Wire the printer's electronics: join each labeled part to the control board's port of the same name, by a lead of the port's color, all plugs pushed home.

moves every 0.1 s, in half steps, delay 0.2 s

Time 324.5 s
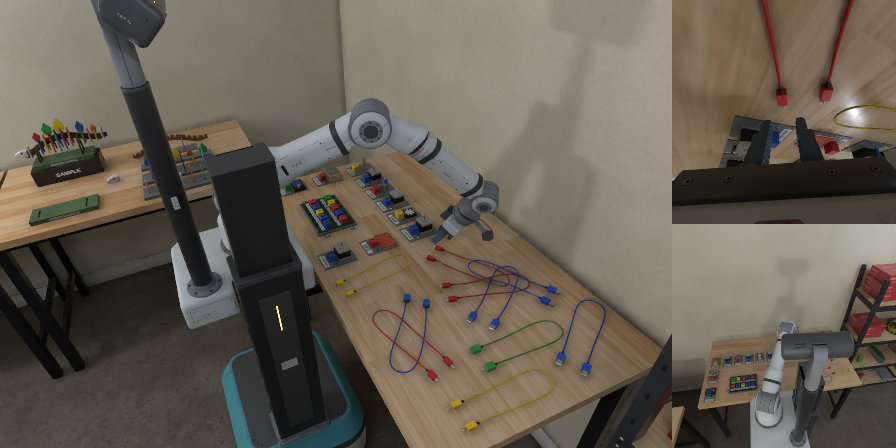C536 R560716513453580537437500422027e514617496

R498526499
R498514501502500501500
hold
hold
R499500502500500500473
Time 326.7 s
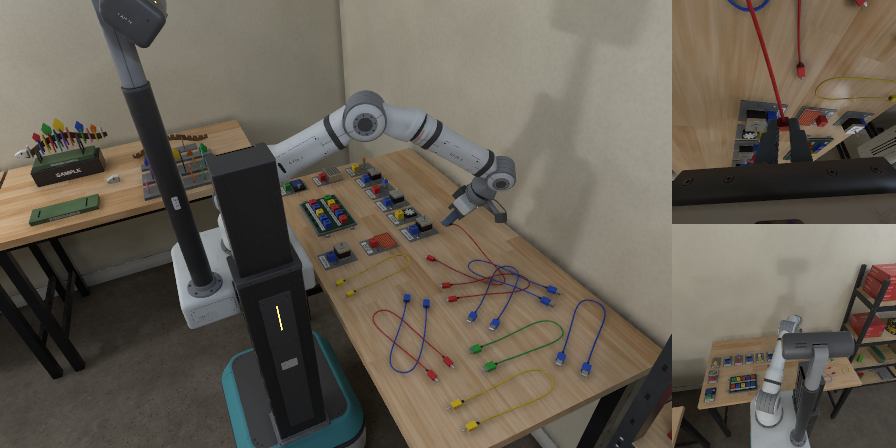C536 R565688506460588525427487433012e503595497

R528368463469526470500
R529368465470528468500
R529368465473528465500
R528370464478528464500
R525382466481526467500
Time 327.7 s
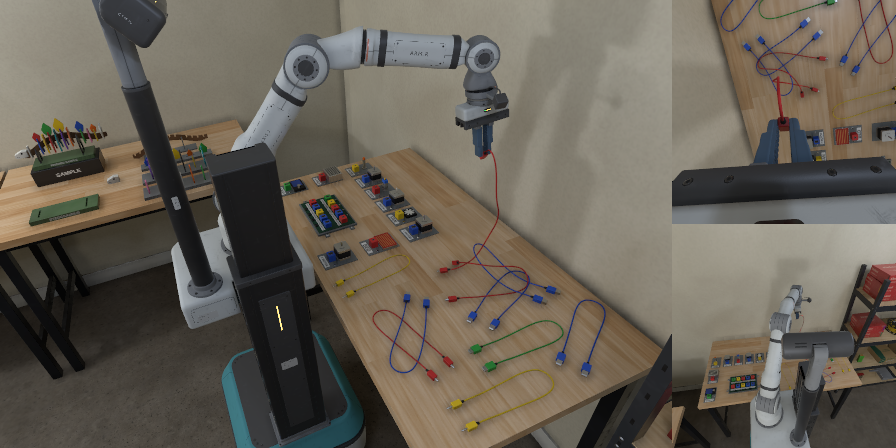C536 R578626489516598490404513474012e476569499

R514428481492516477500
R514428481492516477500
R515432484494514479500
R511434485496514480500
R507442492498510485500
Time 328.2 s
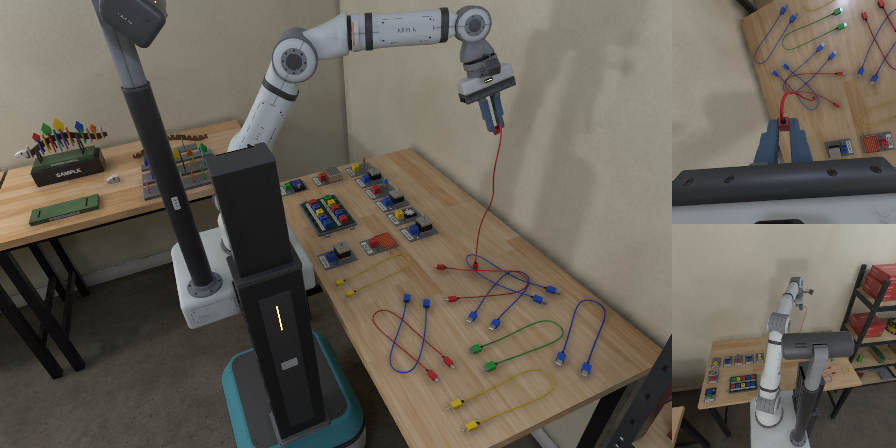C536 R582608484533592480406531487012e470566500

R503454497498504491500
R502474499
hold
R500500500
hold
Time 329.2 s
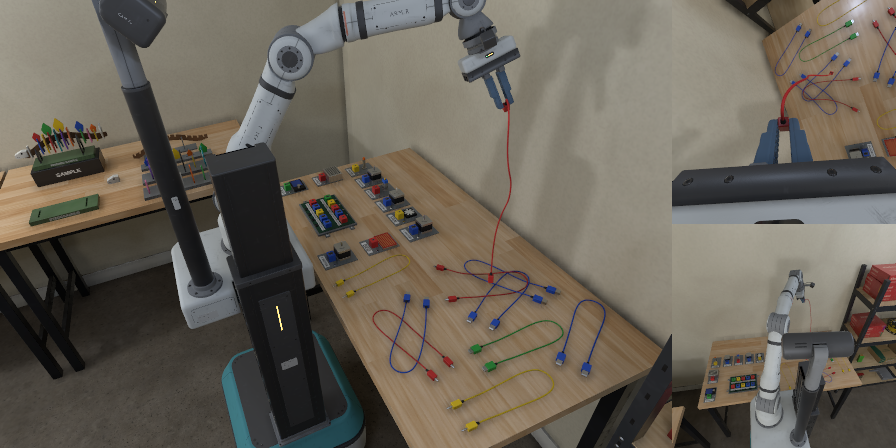C536 R583597482540588476409539491012e469565500

hold
hold
hold
hold
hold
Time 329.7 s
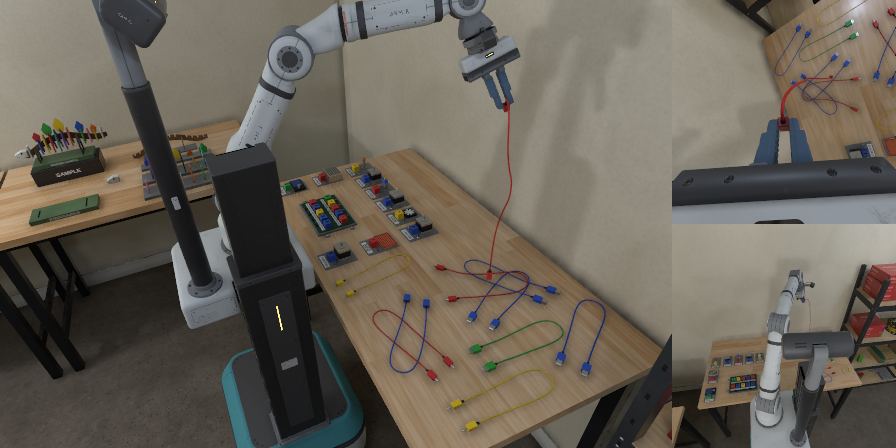C536 R583597482540588476409539491012e469565500

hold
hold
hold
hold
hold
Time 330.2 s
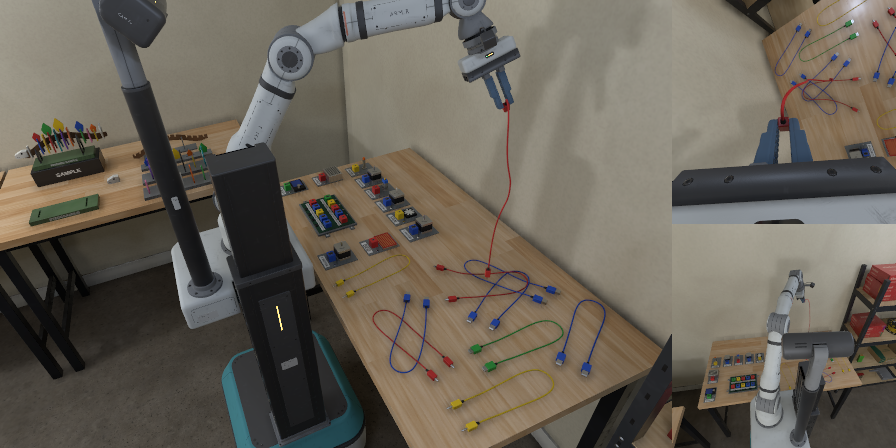C536 R583597482540588476409539491012e469565500

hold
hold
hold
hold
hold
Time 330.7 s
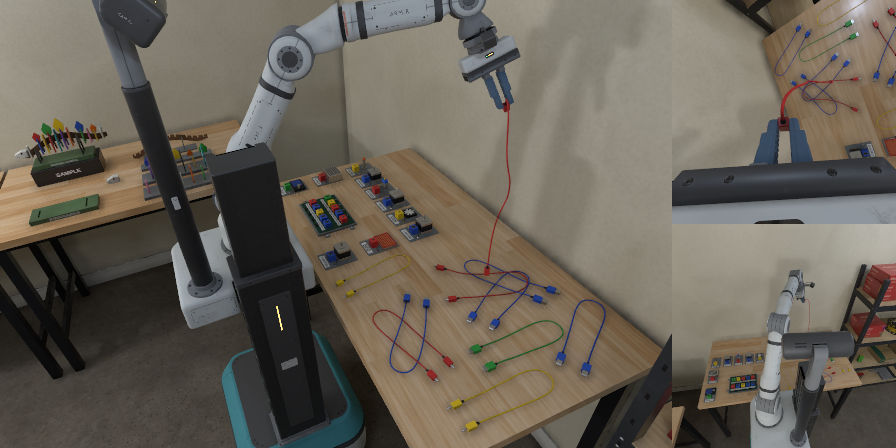C536 R583597482540588476409539491012e469565500

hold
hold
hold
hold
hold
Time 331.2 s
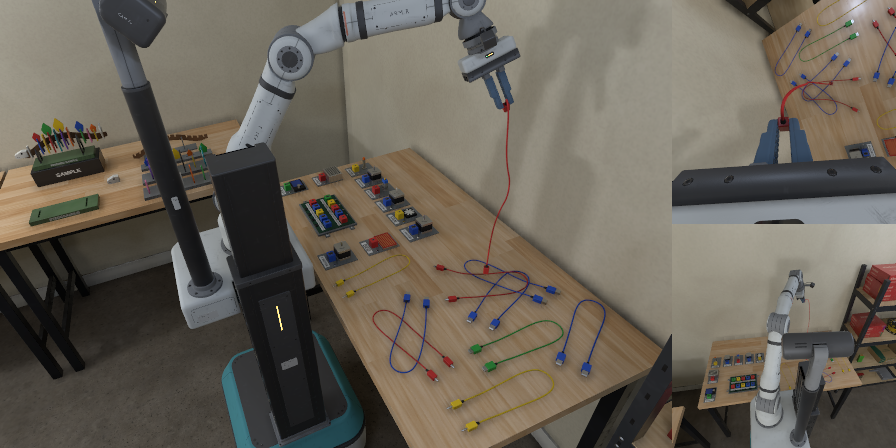C536 R583597482540588476409539491012e469565500

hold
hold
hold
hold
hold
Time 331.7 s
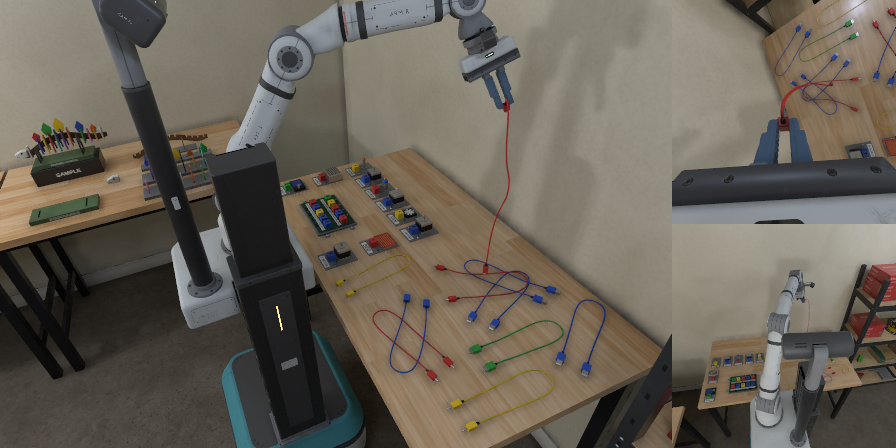C536 R583597482540588476409539491012e469565500

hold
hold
R491504516
R481508534498502501500
R468510557496500501500
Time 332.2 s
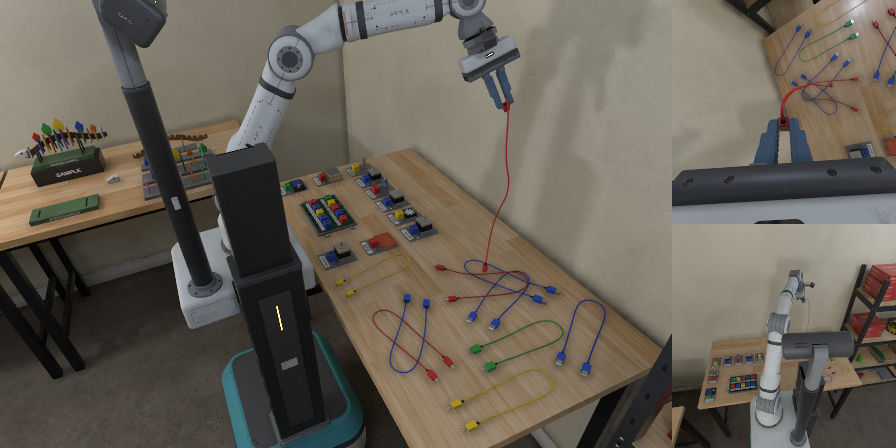C536 R583597482540588476409539491012e469565500

R461518572495500503500
R456536576494500505500
R455556572493500508500
R461586553492504512500
R465604533491508516500
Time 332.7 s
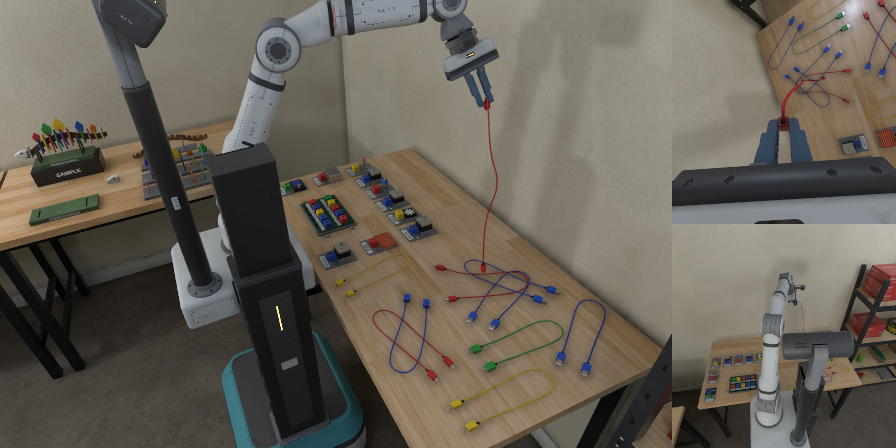C536 R574603498538588472408537490012e459560506

R459610525489508515500
R445600529488506513500
R425586540486500510500
R412580549487496509500
R406578555485494508500
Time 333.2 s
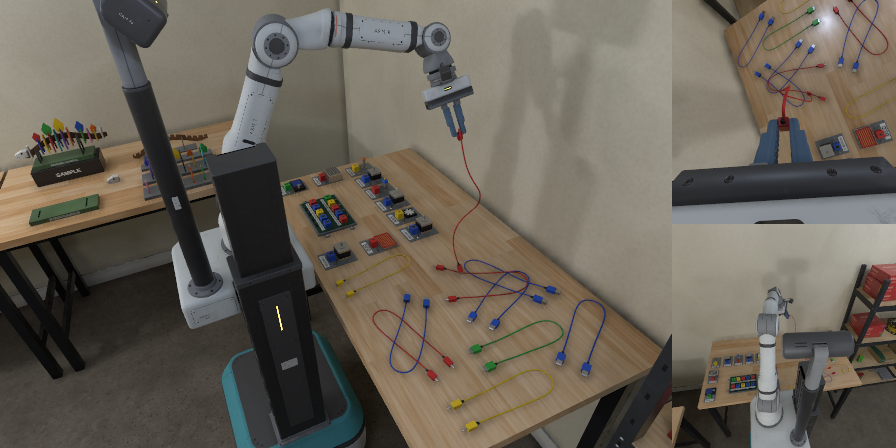C536 R562628507526589462404525492012e457560511

R403576556486492506500
R406576555486488506500
R406576555486484506500
R408578556486482504500
R407578558486480504500
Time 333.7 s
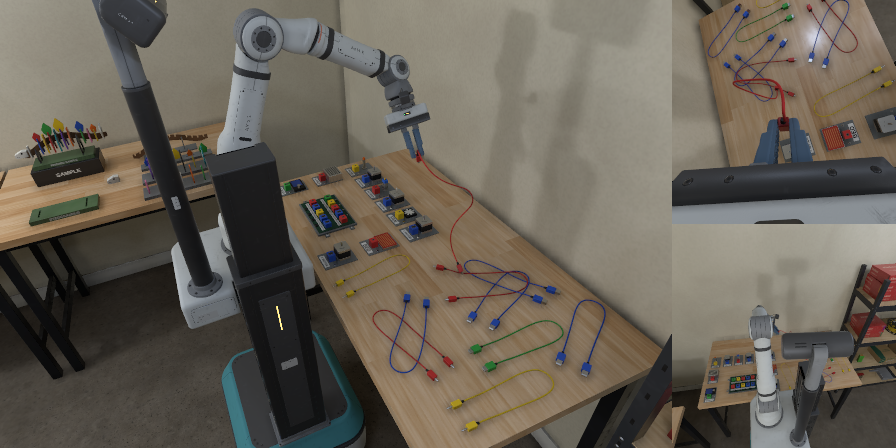C536 R538649521525584452404518481012e448557515

R408578556484476504500
R408576556484474504500
R410578556487470502500
R411578559487468502500
R412576557487466502500
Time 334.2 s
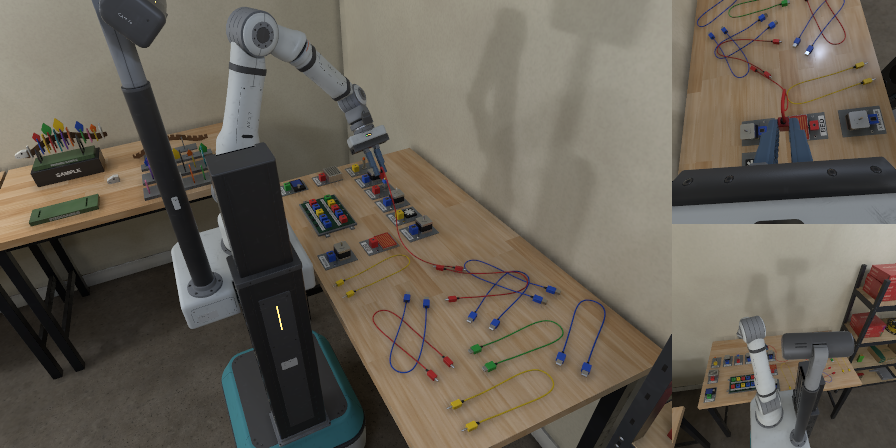C536 R515669536534578447410512459012e445558525

R414574555487466502500
R427572549489470503500
R442572541489474503500
R466566523491484503500
R483560509493492502500
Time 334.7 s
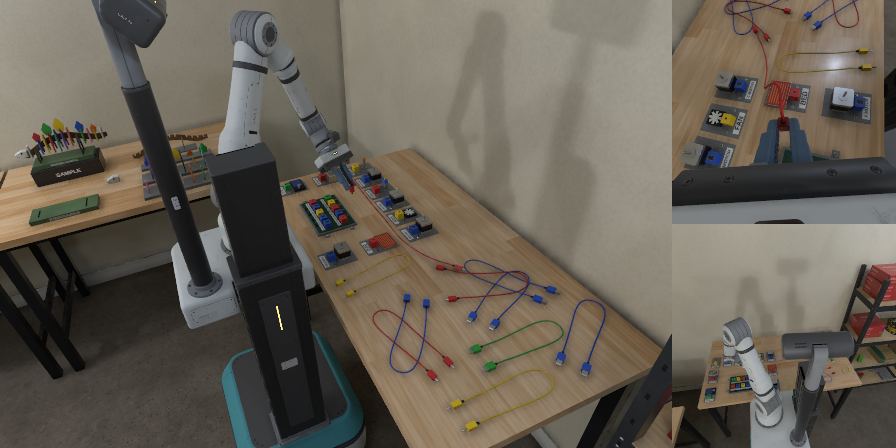C536 R494688550548572450425504434012e444565544

R496548501
R500536500498500501500
R502518501
R502506501500500500500
R500500500
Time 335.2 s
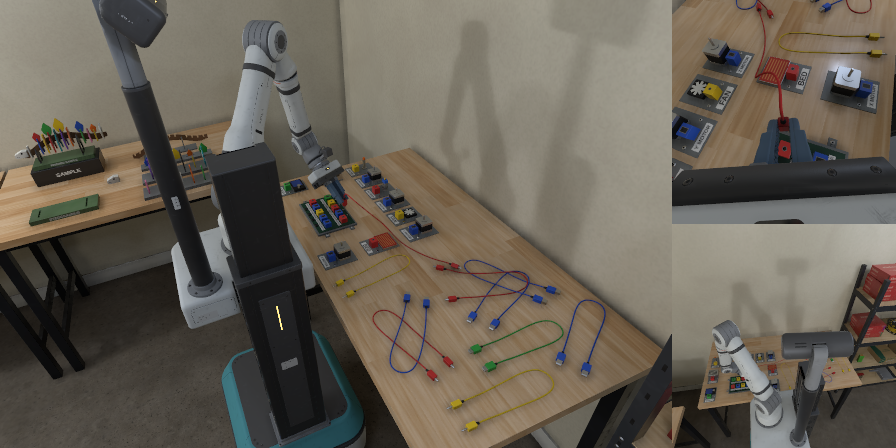C536 R490701552550570449429500430012e447572555

hold
hold
hold
hold
R492510514
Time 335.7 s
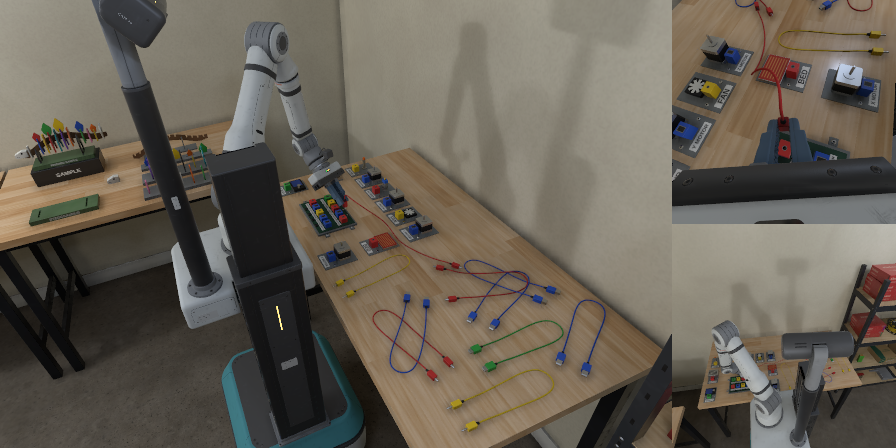C536 R490701552550570449429500430012e447572555

R482522526
R485534523
R493540510502500501500
R499538502
R498530499
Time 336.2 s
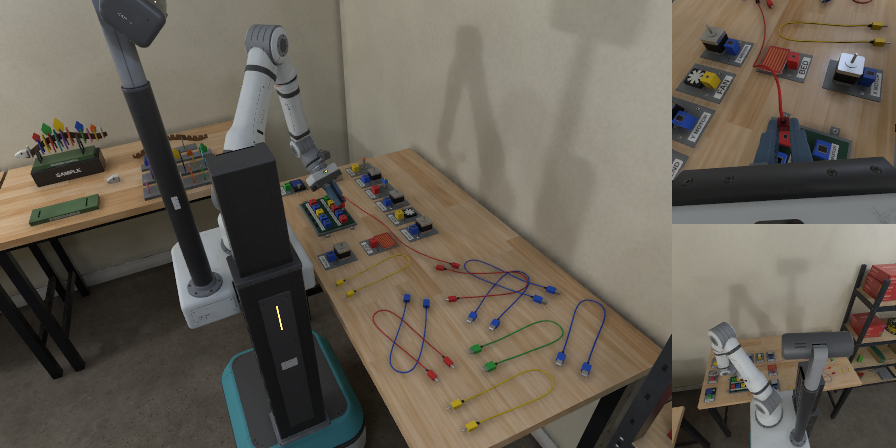C536 R488706556550570449429500430012e448577562

R498520501
R500514500
R502512501
R501512498
R500508500
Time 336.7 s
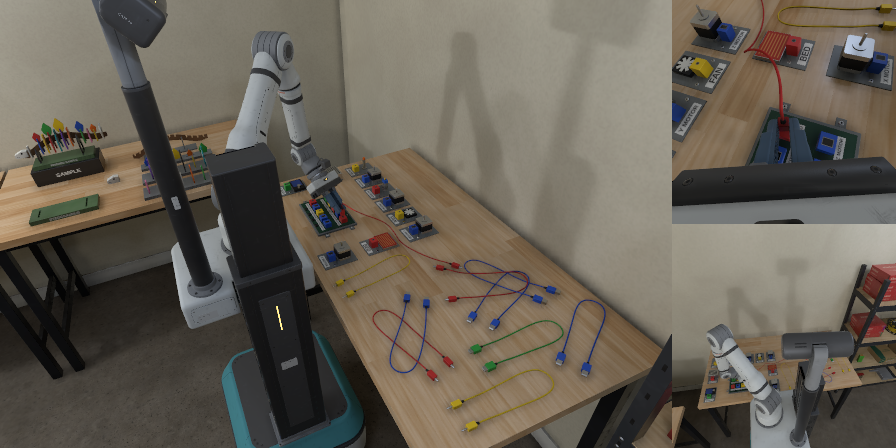C536 R488713556550571450429500430012e449581566

hold
hold
R500512500
R500518500
R500522500
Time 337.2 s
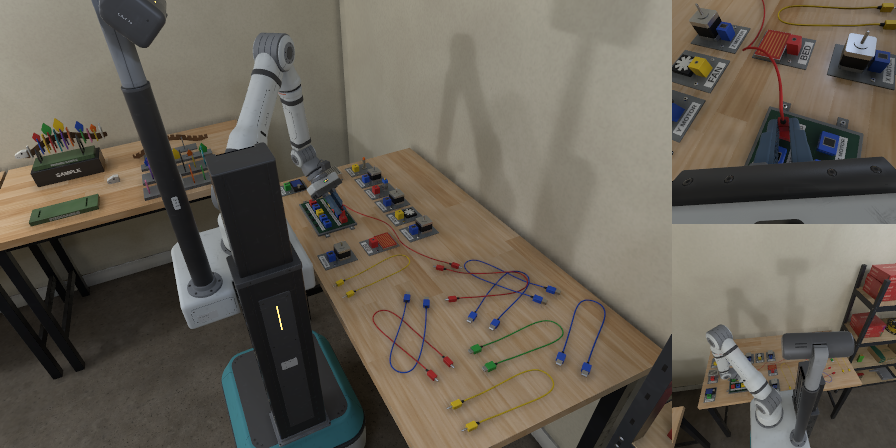C536 R488714556551570450429501430012e449582567

R500520500
hold
R500520500
hold
hold
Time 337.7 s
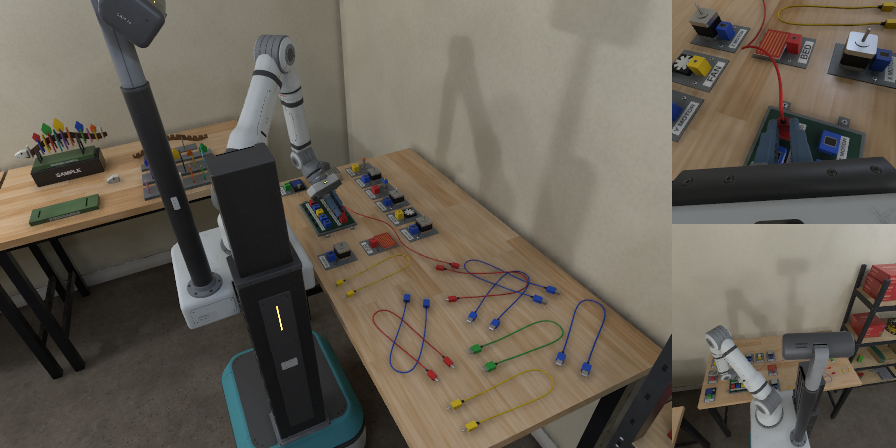C536 R488715556551569449429501430012e450584569

R500510500
R500504500505500506510
R498502499503500505509
hold
R500500500
R500496500
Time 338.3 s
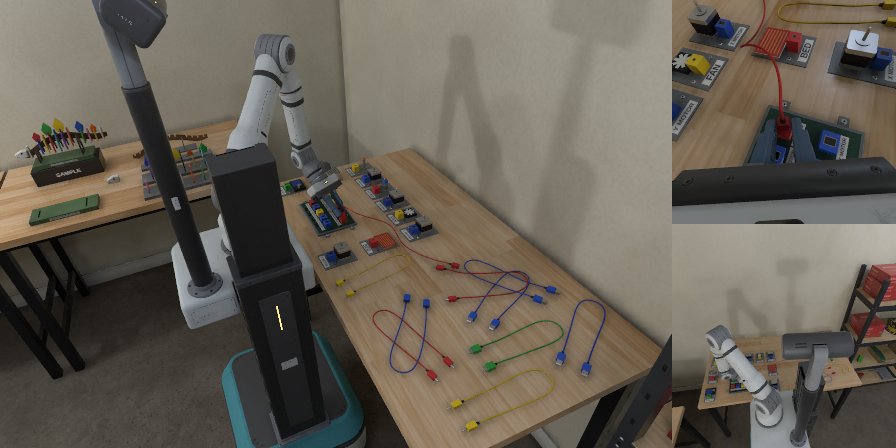C536 R488715556550570450429500429021e450583568

R494482505
R488466511502500501506
R487444517509502498500
R488432517518506497500
R497428511529512494500
